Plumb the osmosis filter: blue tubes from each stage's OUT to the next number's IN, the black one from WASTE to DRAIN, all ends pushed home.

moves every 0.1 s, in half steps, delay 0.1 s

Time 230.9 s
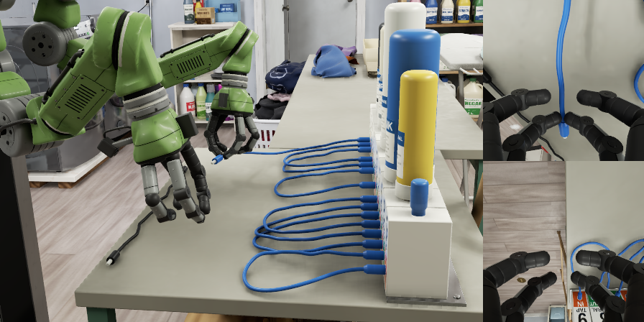C517 R478581453529596495517500599026t518479630i518521630m482516647r482483646e409558501 L490599587487596476589500454026t518521631i518479631m482491644r482509644e423557615

L559498530500442500500
L559502528500442500500
L559502528500442500500
L557502526500442498500
L557502524502444498500
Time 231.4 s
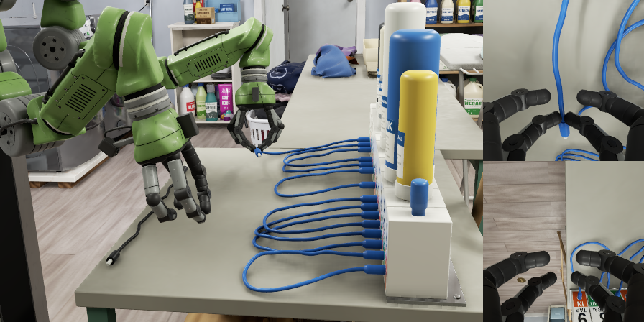C517 R478581453529596495517500599026t518479630i518521630m482516647r482483646e409558501 L507598594501596472600501507026t518521631i518479631m482491644r482509644e431556616

L559502522502444498500
L561502522500442498500
L560502520500442498500
L558502520500442498500
L558502518502442498500
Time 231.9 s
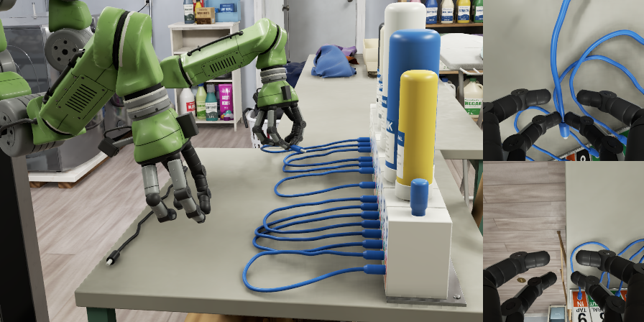C517 R478581453529596495517500599026t518479630i518521630m482516647r482483646e409558501 L524599600515596477582501557026t518521631i518479631m482491644r482509644e438556617

L560502518502442500500
L564504514500442498500
L563510510500444498500
L559524502502448498500
L552532493502456498500
